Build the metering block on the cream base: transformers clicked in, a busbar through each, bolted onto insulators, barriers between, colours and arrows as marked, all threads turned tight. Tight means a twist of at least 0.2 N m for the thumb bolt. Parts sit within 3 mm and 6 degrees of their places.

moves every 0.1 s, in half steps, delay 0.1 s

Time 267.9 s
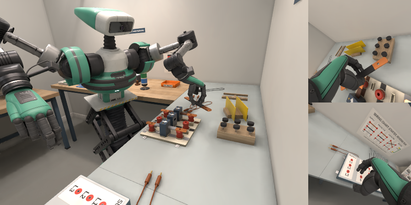C521 R435553343500600500580500440040t515519624i524574625m506574626r490541566l478539560e358477411 L549568430501600501407501462016t515469624i524438625m506438625r490458556l478458551e550502500

hold
hold
hold
hold
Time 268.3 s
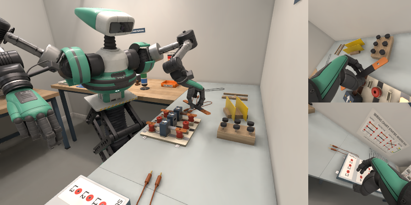C521 R436552343500600500580500440040t515519624i524574625m506574626r490541566l478539560e358477411 L548571430500600500408500461016t515469624i524438625m506438625r490458556l478458551e549501497

hold
hold
B499497503
B497492508
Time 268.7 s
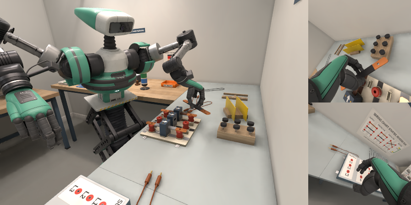C521 R436553343500600500580500440040t515519624i524574625m506574626r490541566l478539560e358477411 L548571429500600500408500461016t515469624i524438625m506438625r490458556l478458551e549501497

B495485515
B494479521
B492473527
B490468532
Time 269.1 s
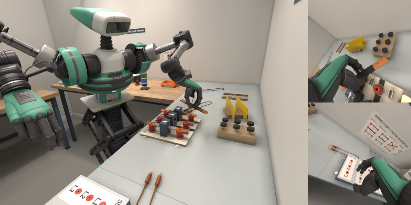C521 R437552340500600500582500443040t515519624i524574625m506574626r490541566l478539560e356477406 L545571432500600500410500457016t515469624i524438625m506438625r490458556l478458551e544501499

B489463537
B488459542
B487455546
B486452549
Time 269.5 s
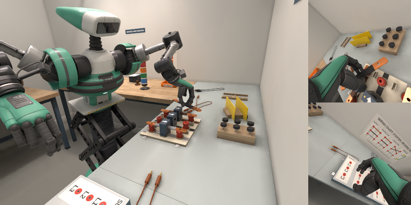C521 R439552334500600500588500453040t515519624i524574625m506574626r490541566l478539560e352477392 L537571437500600500415500447016t515469624i524438625m506438625r490458556l478458551e530501504

B485449551
B485447553
B485445555
B485445555
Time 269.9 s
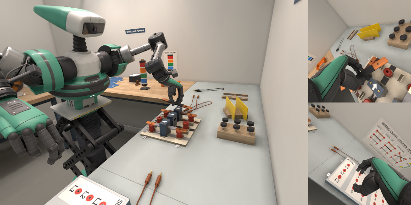C521 R443552326500600500594500466040t515519624i524574625m506574626r490541566l478539560e349477371 L525571443500600500424500435016t515469624i524438625m506438625r490458556l478458551e509501507

B484445555
B485446554
B485448552
B486451549
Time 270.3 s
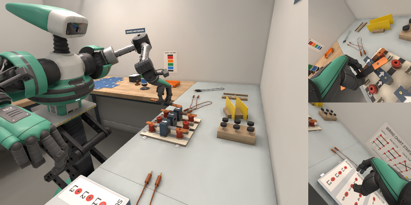C521 R449552319500600500598500481040t515519624i524574625m506574626r490541566l478539560e349477348 L512571447500600500435500424016t515469624i524438625m506438625r490458556l478458551e485501508

B486454546
B488458543
B489462539
B490467534
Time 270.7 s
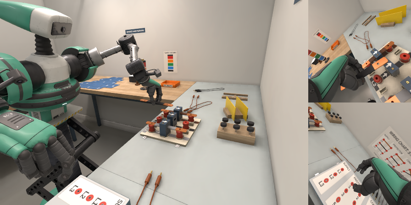C521 R455553313500600500600500494040t515519624i524574625m506574626r490541566l478539560e352477329 L500571448500600500445500416016t515469624i524438625m506438625r490458556l478458551e466501505

B491472528
B493478522
B495484516
B497490510
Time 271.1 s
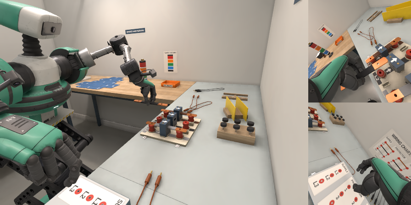C521 R459553310500600500600500502040t515519624i524574625m506574626r490541566l478539560e356477317 L494571448500600500452500412016t515469624i524438625m506438625r490458556l478458551e454501502

hold
hold
hold
hold
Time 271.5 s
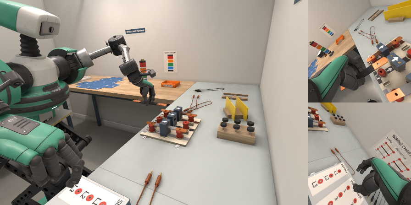C521 R460553310500600500600500503040t515519624i524574625m506574626r490541566l478539560e356477315 L493571448500600500453500412016t515469624i524438625m506438625r490458556l478458551e451501502

hold
L499500499
L500514500
L500532500
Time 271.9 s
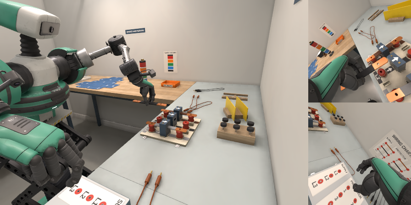C521 R459553310500600500600500503040t515519624i524574625m506574626r490541566l478539560e356477315 L493571448500600500453500412016t515469624i524438625m506438625r490458556l478458551e451501502

L501546499
L501552499
L501546499499498499500
L500536500
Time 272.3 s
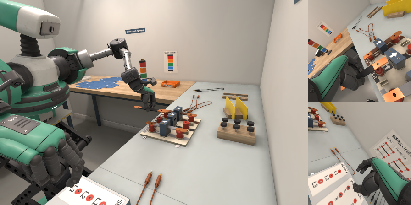C521 R460553310500600500600500503040t515519624i524574625m506574626r490541566l478539560e356477315 L493581448500600501453500412016t515469624i524438625m506438625r490458556l478458551e453505500

L500518500
L500506500
hold
hold
L501508499502498504500
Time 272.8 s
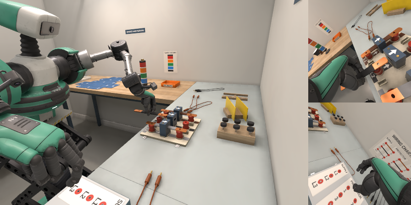C521 R459552310500600500600500503040t515519624i524574625m506574626r490541566l478539560e356477315 L493585448500600500453500412016t515469624i524438625m506438625r490458556l478458551e454508500

L505516497503496508500e506504481
L512516495503496508500
L517506493
L518500492
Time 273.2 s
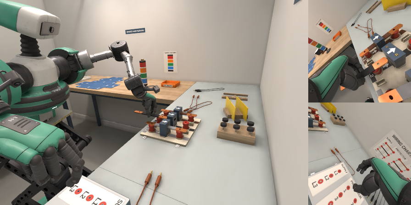C521 R459553310500600500600500503040t515519624i524574625m506574626r490541566l478539560e356477315 L495588448496600502455500411016t515469624i524438625m506438625r490458556l478458551e455509497

L519498490
L518498489499500499500
L516500491498500496500
L511500494
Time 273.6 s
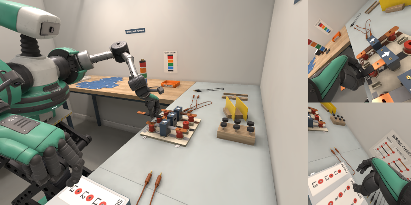C521 R459552310500600500600500503040t515519624i524574625m506574626r490541566l478539560e356477315 L498588446496600501455499410016t515469624i524438625m506438625r490458556l478458551e455510494

hold
hold
hold
Lt501495499i499503499m500502499
